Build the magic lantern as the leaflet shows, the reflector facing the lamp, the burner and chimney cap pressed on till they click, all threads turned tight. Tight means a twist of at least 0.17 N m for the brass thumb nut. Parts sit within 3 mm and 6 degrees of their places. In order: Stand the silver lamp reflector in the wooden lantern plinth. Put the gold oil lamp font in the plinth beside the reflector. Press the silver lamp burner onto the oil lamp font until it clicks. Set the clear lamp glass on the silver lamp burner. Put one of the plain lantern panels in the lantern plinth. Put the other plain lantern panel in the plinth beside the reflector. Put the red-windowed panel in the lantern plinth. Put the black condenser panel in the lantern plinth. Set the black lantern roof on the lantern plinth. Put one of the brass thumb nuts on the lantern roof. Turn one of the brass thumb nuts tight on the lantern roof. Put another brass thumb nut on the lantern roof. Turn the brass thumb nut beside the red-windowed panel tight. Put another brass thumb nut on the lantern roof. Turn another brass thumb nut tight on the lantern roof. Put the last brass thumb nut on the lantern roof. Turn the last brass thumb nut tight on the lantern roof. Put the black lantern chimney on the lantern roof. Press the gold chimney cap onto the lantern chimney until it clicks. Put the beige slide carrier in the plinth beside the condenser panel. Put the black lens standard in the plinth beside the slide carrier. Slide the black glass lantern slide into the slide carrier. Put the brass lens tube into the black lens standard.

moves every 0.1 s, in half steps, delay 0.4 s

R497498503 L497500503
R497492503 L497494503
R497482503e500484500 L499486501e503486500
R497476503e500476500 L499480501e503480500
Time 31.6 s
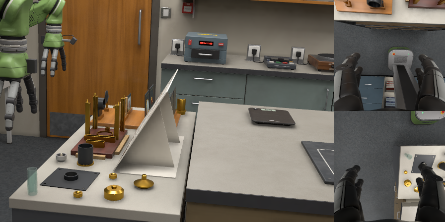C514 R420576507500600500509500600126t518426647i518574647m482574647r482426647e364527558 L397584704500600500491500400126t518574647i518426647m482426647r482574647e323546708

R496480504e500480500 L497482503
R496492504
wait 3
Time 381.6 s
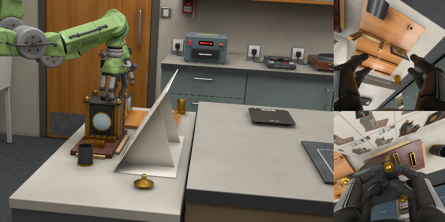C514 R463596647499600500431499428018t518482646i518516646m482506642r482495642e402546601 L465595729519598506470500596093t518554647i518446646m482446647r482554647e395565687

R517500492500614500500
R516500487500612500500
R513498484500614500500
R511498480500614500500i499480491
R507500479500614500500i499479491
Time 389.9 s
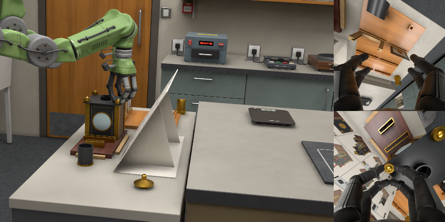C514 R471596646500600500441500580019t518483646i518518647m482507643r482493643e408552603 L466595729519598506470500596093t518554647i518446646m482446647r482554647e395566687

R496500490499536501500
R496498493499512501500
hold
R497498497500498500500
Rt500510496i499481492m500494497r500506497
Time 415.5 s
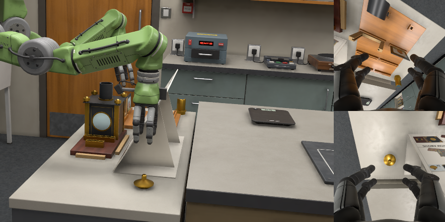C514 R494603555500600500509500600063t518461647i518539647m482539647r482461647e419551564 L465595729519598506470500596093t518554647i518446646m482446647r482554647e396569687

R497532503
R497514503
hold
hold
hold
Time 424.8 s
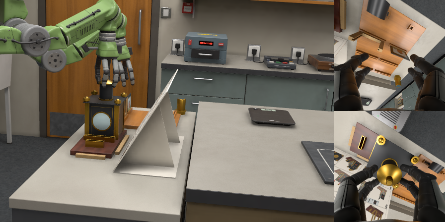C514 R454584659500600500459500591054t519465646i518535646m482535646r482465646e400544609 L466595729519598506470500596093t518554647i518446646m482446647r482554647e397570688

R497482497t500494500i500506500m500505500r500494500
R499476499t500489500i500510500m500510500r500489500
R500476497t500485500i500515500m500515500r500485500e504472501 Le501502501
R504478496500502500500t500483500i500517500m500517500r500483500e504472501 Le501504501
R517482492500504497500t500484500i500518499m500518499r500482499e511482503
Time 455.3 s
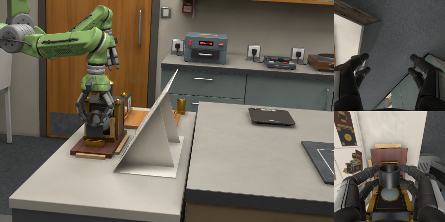C514 R450608622500600500401500510045t519470646i518530646m482530646r482470646e377548649 L441594822519598506471500596093t518554647i518446646m482446647r482554647e373572782

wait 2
R497500500
R497502500
R497506500
R497508500
R497510500
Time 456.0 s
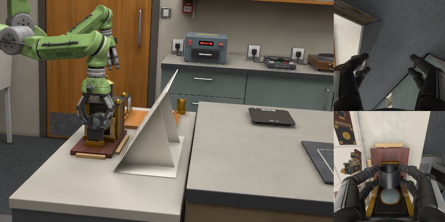C514 R450610622501600499400501509045t519470646i518530646m482530646r482470646e377549650 L441594822519598506471500596093t518554647i518446646m482446647r482554647e373572782

R497510500
R499508499
R499508499
R497510500
R497510500
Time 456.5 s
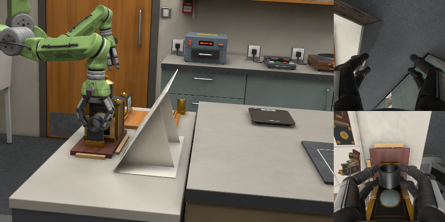C514 R450612622501600499400501509045t519470646i518530646m482530646r482470646e377551650 L441594822519598506471500596093t518554647i518446646m482446647r482554647e373572782

R499508499
R499504499
R497502500
hold
hold
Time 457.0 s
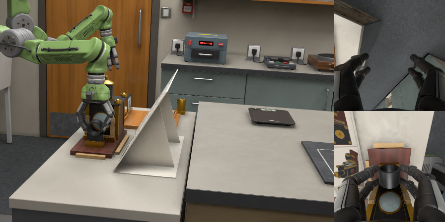C514 R450615622501600499400501509045t519470646i518530646m482530646r482470646e377552650 L441594822519598506471500596093t518554647i518446646m482446647r482554647e373572782

R497500500t500509498i500485496m500486496r500514497
Rt500503499i500495499m500495499r500505499
Rt500499500i500501500m500501500r500499500
Rt500499500i500501500m500501500r500499500
Rt500499500i500502500m500502500r500499500
Rt500498500i500502500m500502500r500498500
Rt500495500i500505500m500505500r500495500
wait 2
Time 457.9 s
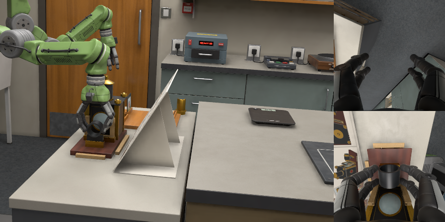C514 R450616622501600499400501509049t519467646i518533646m482532646r482467646e377552650 L441595822519598506471500596093t518554647i518446646m482446647r482554647e373572782

R500486500t500498500i500503500m500503500r500498500e503502500 Le497492497
R500472500t500497500i500503500m500503500r500497500
R499448501t500492500i500508500m500508500r500492500
R496428507t500487500i500513500m500513500r500487500
R494406525t500486500i500515500m500515500r500485500
R493398549
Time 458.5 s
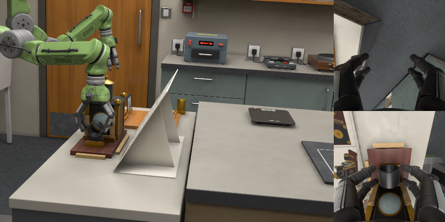C514 R451614622501600499400501509060t519462646i518538646m482538646r482463646e377552650 L441594822519598506471500596093t518554647i518446646m482446647r482554647e372571781

R497402574
R501416592500502503500m500502500r500498500
R510434606501512501500
R515452615501522499500
R518470620501532496500
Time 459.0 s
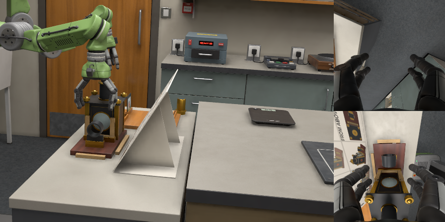C514 R450592630502600499400502509092t519446646i518554646m482554646r482446646e376543654 L441594822519598506471500596093t518554647i518446646m482446647r482554647e372571781

R519484622503542494500e515502544
R518498623504552493500e515510544
R517510622506562492500
R517518622507572490500
R517524619509578489500
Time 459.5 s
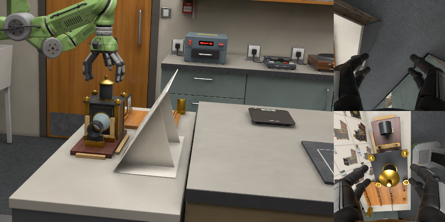C514 R454578661504600498404504529094t519445646i518555646m482555646r482445646e378539665 L441595822519598506471500596093t518554647i518446646m482446647r482554647e372571781

R515534617510580487500
R514538616510578487500
R510540615511570489500
R510544615511562489500
R510548612510550490500
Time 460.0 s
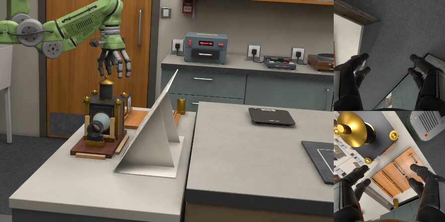C514 R460583695511599497443508582094t519445646i518555646m482555646r482445646e383548679 L441595822519598506471500596093t518554647i518446646m482446647r482554647e373571781

R510550606510538493500
R507544592509526494500
R504538572506518494500
R501528547506510494500
R500518525504504496500
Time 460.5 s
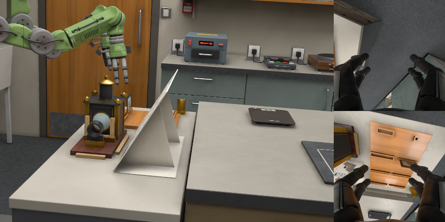C514 R463595727517598496498504600094t519445646i518555646m482555646r482445646e387554695 L441595822519598506471500596093t518554647i518446646m482446647r482554647e372571781

R500506508503502497500
R497502500
hold
hold
hold
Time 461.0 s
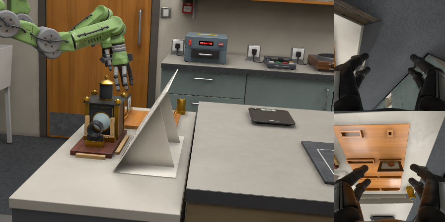C514 R465603742520598497511501599094t519445646i518555646m482555646r482445646e389553701 L441595822519598506471500596093t518554647i518446646m482446647r482554647e372571781

hold
hold
R499498496
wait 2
R497498497
hold
